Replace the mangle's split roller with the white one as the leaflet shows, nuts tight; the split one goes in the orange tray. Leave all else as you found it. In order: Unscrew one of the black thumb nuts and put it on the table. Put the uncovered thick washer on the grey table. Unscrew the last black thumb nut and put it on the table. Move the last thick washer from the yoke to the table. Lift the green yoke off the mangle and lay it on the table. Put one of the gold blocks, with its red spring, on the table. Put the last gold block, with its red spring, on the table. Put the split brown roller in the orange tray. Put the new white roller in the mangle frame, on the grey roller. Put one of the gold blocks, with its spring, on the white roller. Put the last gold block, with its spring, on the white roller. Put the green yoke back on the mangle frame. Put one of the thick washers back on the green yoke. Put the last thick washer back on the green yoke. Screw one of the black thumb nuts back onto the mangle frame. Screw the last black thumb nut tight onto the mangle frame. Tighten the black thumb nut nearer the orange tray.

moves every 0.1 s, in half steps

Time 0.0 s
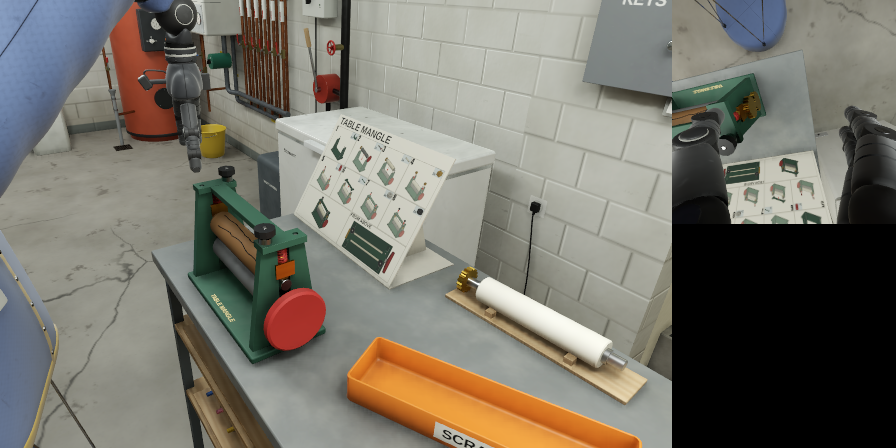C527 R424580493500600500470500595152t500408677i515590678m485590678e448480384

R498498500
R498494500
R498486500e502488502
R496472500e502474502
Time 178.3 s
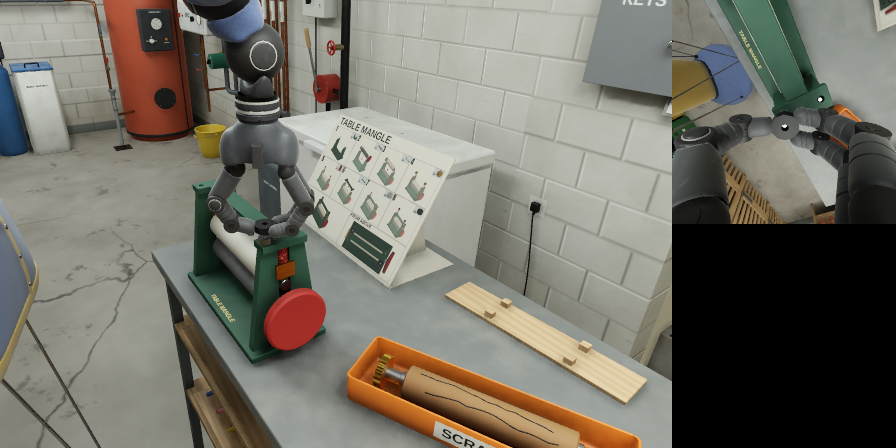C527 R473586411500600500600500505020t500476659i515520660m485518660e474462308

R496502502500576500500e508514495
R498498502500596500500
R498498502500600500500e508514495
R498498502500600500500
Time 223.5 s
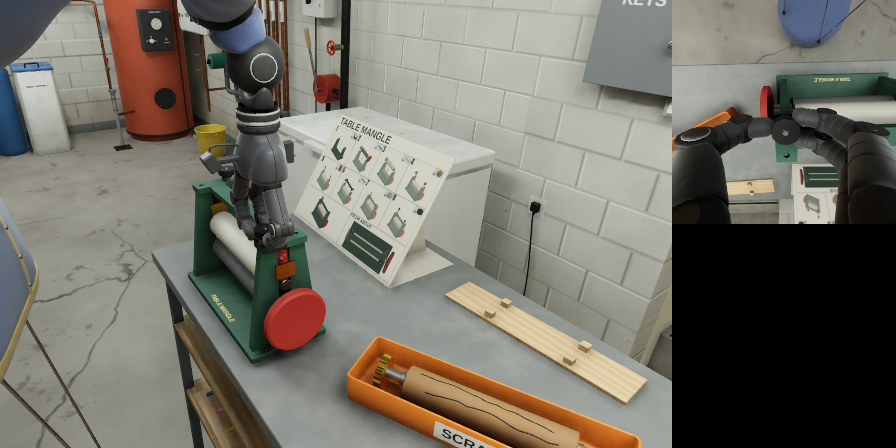C527 R473590410500600500458500591020t500477657i515519660m485521660e482473306

R498496502498562500500
R500496502500536500500
hold
R500498502500506500500
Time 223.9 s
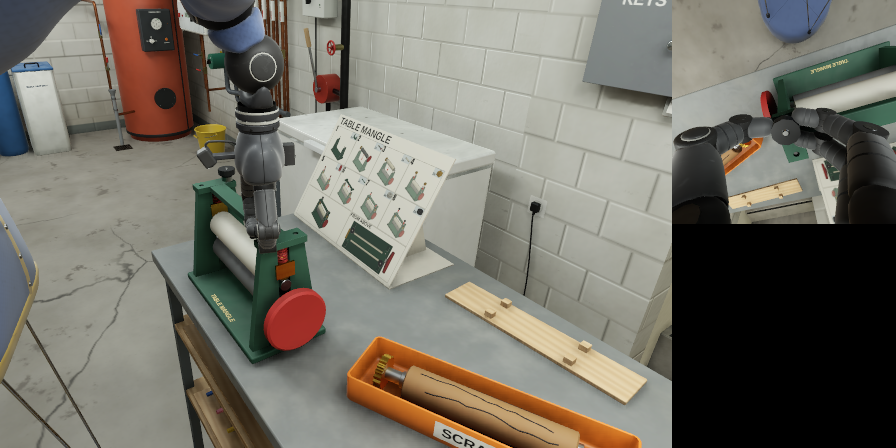C527 R472590410500600500478500597020t500477657i515518660m485521660e482474306

R500498502500504500500
hold
Rt500508497i500493497m500491496
R500496502t500502499i500498499m500497499
R500494502t500499500i500501500m500501500
Rt500498500i500502500m500502500
R502496502t500497500i500503500m500503500
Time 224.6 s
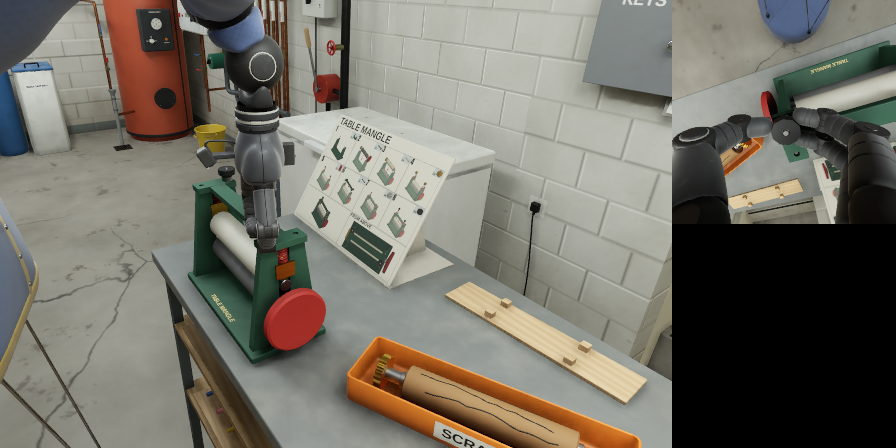C527 R472589410500600500478500598024t500475658i515520660m485523661e482474306

Rt500496500i500505499m500504499
R500490502t500488502i500516500m500513500
R500466504t500490502i500518501m500511501e485484489
R498438502i500515501e474468485
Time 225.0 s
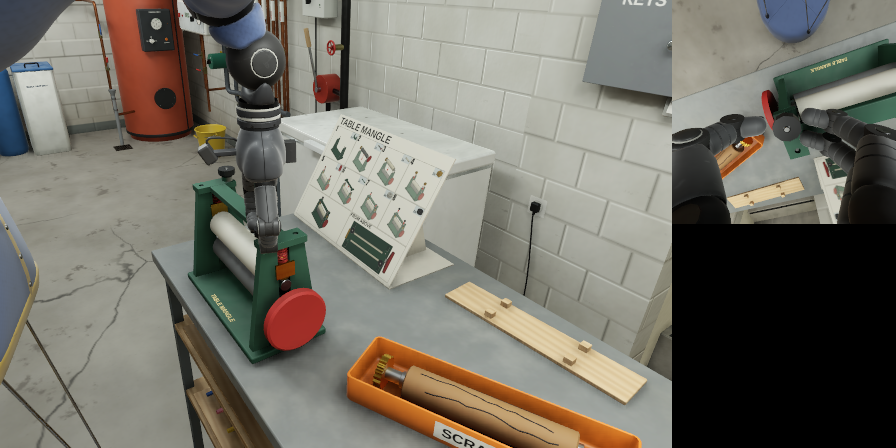C527 R473588410500600500479500598040t500467659i515530660m485531661e481472305

R494410503t500498501i500504501m500502501e464458482
R494398503i500498500e458452482
R496412502e452446487
R498436502i500498500e453446493
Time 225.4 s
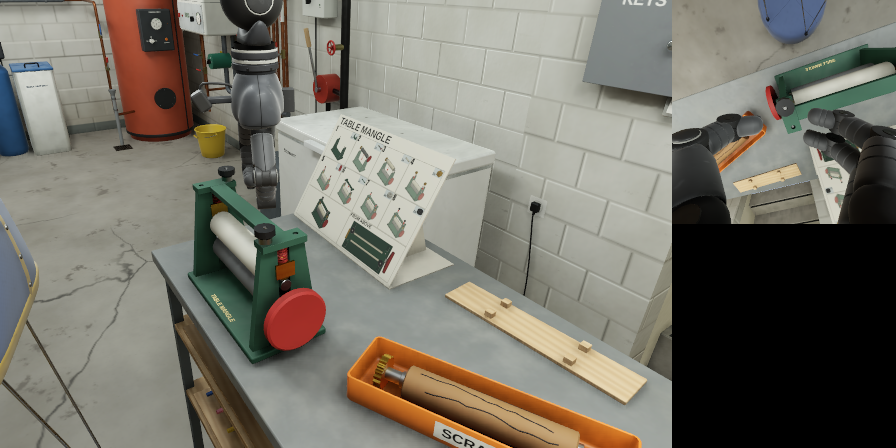C527 R473568410500600501479499598050t500463660i515537661m485536662e472461302

R498468502e472468497
hold
hold
hold
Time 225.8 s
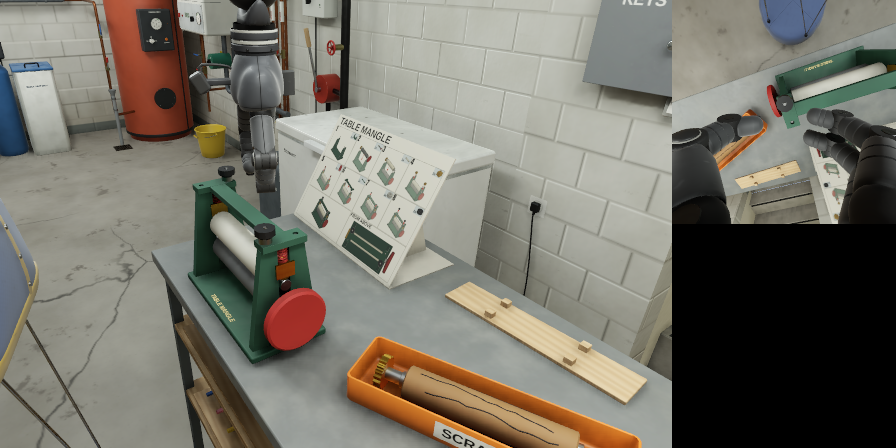C527 R473564411500600500479500598050t500463660i515536661m485536662e468457302

hold
hold
hold
R496498500
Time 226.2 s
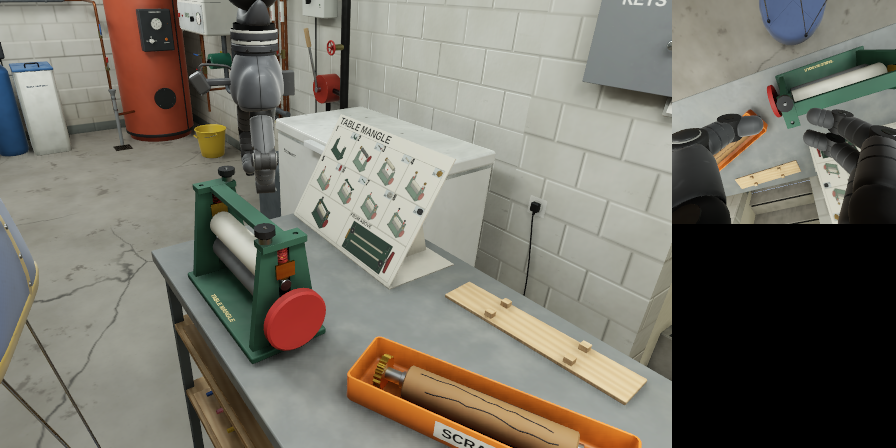C527 R473564410500600500479500598050t500463660i515536661m485536662e468457302

hold
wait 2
R496496502
hold
hold
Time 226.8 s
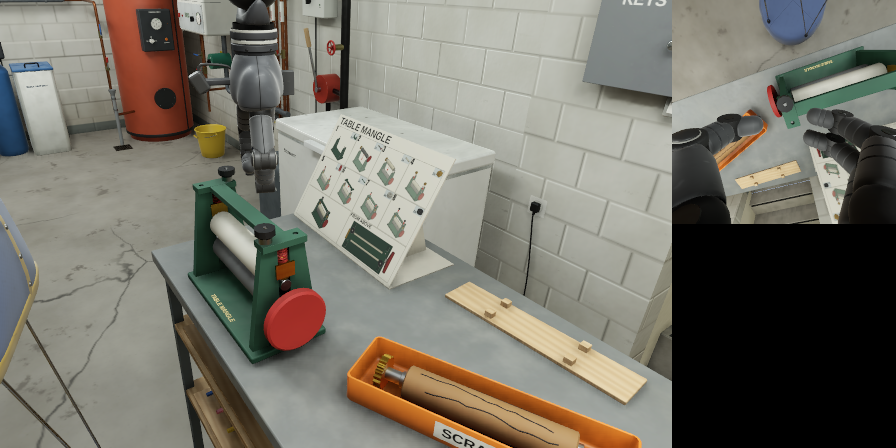C527 R473564410500600500479500598050t500463660i515536661m485536662e468457302

hold
hold
hold
hold
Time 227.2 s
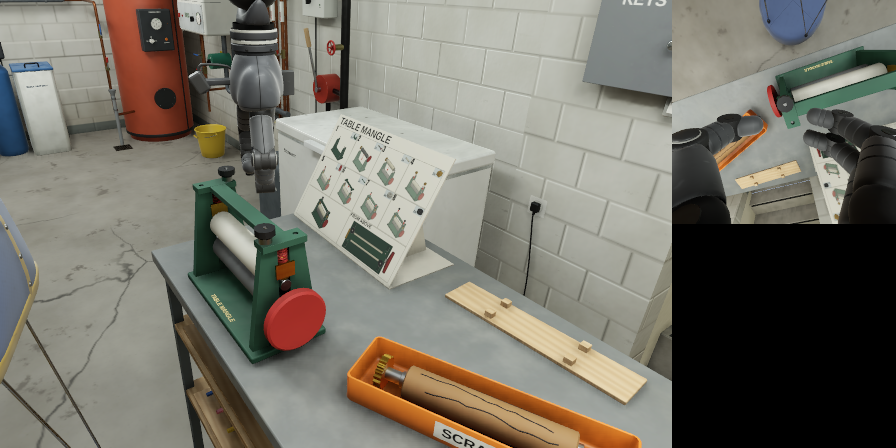C527 R473564410500600500479500598050t500463660i515536661m485536662e468457302

hold
hold
hold
hold
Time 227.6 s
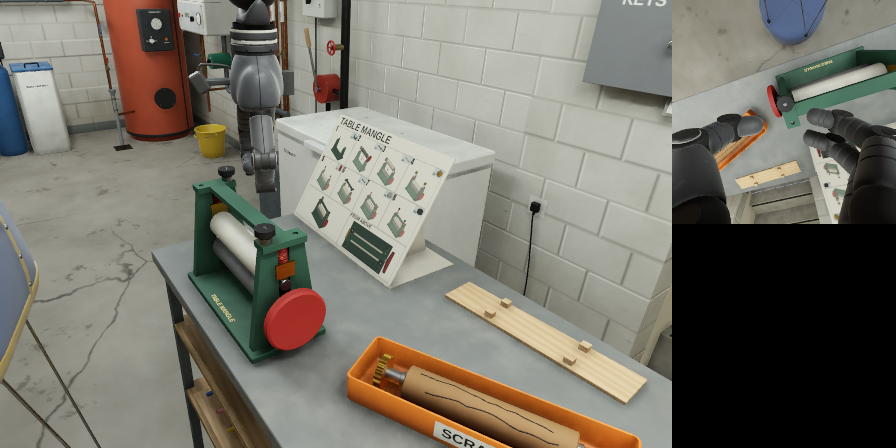C527 R473564410500600500479500598050t500463660i515536661m485536662e468457302

done
